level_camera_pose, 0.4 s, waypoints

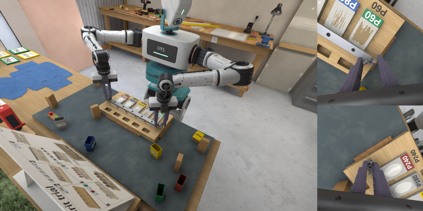R -260 590 733, 0 100 0, 95 0 30, 14. L 56 591 537, -1 100 0, 98 1 17, 36. Base. Camera 1512, 5 65 76, 100 -8 0
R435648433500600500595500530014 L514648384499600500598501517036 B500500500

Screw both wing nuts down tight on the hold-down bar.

R435648433500600500595500530000 L514648384499600500599501515051
